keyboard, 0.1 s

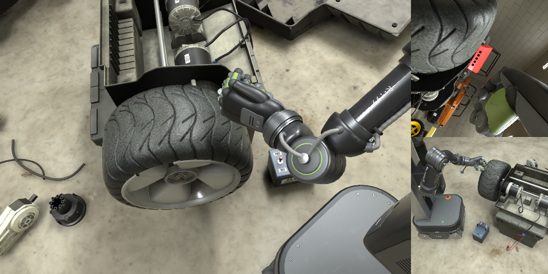R 18 484 368, 7 24 97, -99 -7 9, 2, tips 18 36 98, 22 59 96, 7 50 65, -12 47 59, -26 44 54. Camera 1119, -9 88 47, 99 10 0

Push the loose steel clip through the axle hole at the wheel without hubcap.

> a4 r4 s14 i3 q2 l2 x2
